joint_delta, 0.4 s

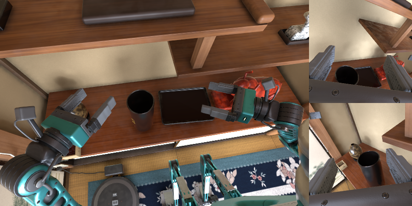R joints 41 23 -35 137 -136 65 25, 402 32 509, 52 83 -21, 82 -55 -12, 91. L joints 11 50 43 121 -85 79 -1, 415 369 573, 81 -54 -21, -50 -84 23, 91. Torso joints 28. Camera 197 253 944, 43 -9 -90, -16 -99 2

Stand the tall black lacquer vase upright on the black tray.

R493415371407349550512446 L432495396579295446585446
